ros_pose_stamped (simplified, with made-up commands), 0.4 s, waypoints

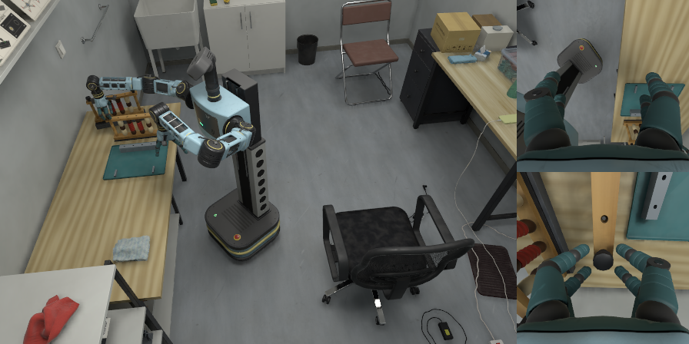R 409 -665 968, 0 0 -100, 55 84 0, 35, tips 19 -26 131, 19 26 131, -19 26 131, -19 -26 131. L 349 37 1126, 0 0 -100, 81 -59 0, 112, tips 19 66 131, 19 -66 131, -19 -66 131, -19 66 131. Base. Camera 784 1250 2262, -41 -54 -74, -76 65 -5
right_pose: {position: {x: 0.4085, y: -0.6655, z: 0.9680}, orientation: {x: 0.287, y: 0.958, z: 0.000, w: 0.002}}
right_gripper: {position: 0.0348}
right_thumb: {thumb_x: 0.0186, thumb_y: -0.0255, thumb_z: 0.1310}
right_index: {index_x: 0.0186, index_y: 0.0255, index_z: 0.1312}
right_middle: {middle_x: -0.0186, middle_y: 0.0259, middle_z: 0.1312}
right_ring: {ring_x: -0.0186, ring_y: -0.0258, ring_z: 0.1310}
left_pose: {position: {x: 0.3487, y: 0.0366, z: 1.1262}, orientation: {x: 0.891, y: 0.454, z: -0.001, w: 0.001}}
left_gripper: {position: 0.1117}
left_thumb: {thumb_x: 0.0185, thumb_y: 0.0661, thumb_z: 0.1310}
left_index: {index_x: 0.0186, index_y: -0.0661, index_z: 0.1310}
left_middle: {middle_x: -0.0186, middle_y: -0.0661, middle_z: 0.1310}
left_ring: {ring_x: -0.0186, ring_y: 0.0661, ring_z: 0.1310}
base: {forward: 0.0000, left: 0.0000, turn_left: 0.000}

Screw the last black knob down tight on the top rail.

right_pose: {position: {x: 0.4086, y: -0.6655, z: 0.9679}, orientation: {x: 0.287, y: 0.958, z: 0.000, w: 0.002}}
right_gripper: {position: 0.0201}
right_thumb: {thumb_x: 0.0187, thumb_y: -0.0170, thumb_z: 0.1310}
right_index: {index_x: 0.0186, index_y: 0.0175, index_z: 0.1312}
right_middle: {middle_x: -0.0186, middle_y: 0.0178, middle_z: 0.1312}
right_ring: {ring_x: -0.0186, ring_y: -0.0178, ring_z: 0.1310}
left_pose: {position: {x: 0.3489, y: 0.0364, z: 1.1261}, orientation: {x: 0.891, y: 0.454, z: -0.001, w: 0.000}}
